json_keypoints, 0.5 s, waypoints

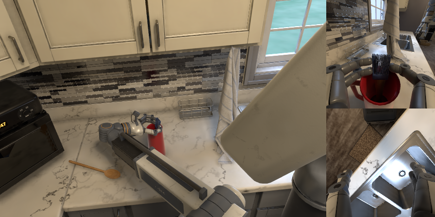R 663 -13 171, 0 0 -100, 0 100 0, 126, tips 0 -75 146, 12 74 147, -12 74 147. L 324 626 186, 90 -38 -21, -39 -92 -1, 31, tips 0 25 129, 12 -24 130, -12 -23 130. Camera -279 15 870, 59 57 -57, 65 -75 -7
{"right": {"points": [663.1, -12.4, 291.3, 662.9, -85.6, 171.4, 662.9, 60.5, 171.2], "thumb": [0.0, -74.9, 145.6], "index": [11.5, 73.6, 146.7], "middle": [-11.5, 73.6, 146.7]}, "left": {"points": [215.8, 671.0, 211.6, 314.0, 601.9, 186.0, 334.0, 649.3, 186.6], "thumb": [0.0, 25.0, 129.4], "index": [11.5, -23.5, 130.1], "middle": [-11.5, -23.4, 130.3]}}

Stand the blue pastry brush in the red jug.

{"right": {"points": [663.4, -12.1, 291.3, 663.1, -85.2, 171.3, 663.1, 60.9, 171.3]}, "left": {"points": [215.9, 671.0, 211.6, 310.9, 594.5, 186.0, 337.2, 656.7, 186.8], "thumb": [0.0, 32.7, 129.4], "index": [11.5, -31.7, 130.3], "middle": [-11.5, -33.5, 130.4]}}
